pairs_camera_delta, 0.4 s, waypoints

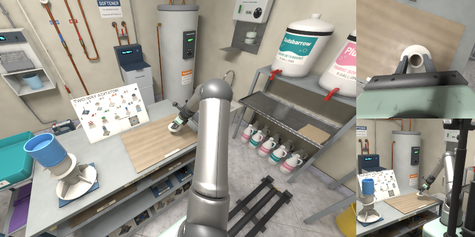R -24 44 959, -44 48 76, 52 -55 65, 41. Base. Camera 736, 0 -76 -65

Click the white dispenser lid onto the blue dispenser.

position x=-94 y=-30 z=-119 rotation rx=-0.7 ry=-4.8 rz=-5.5 grip=-10
